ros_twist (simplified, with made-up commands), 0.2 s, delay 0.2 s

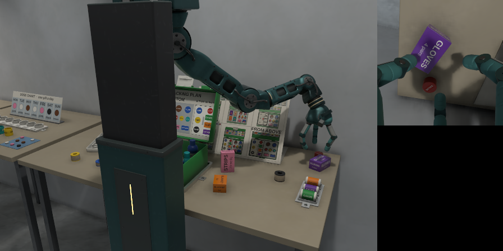R 461 -414 890, 0 0 -100, 30 95 0, 71, tips 0 -44 153, 38 22 153, -38 22 153. Base. Camera -804 -547 1391, 83 46 -33, 48 -88 -3

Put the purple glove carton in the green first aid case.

twist: {linear: {x: -0.002, y: 0.001, z: -0.021}, angular: {x: 0.01, y: -0.03, z: -0.02}}
gripper: {position: 0.074}
thumb: {thumb_x: 0.000, thumb_y: 0.000, thumb_z: 0.000}
index: {index_x: 0.000, index_y: 0.000, index_z: 0.000}
middle: {middle_x: 0.000, middle_y: 0.000, middle_z: 0.000}
cmd_vel: {linear: {x: 0.000, y: 0.000}, angular: {z: 0.00}}
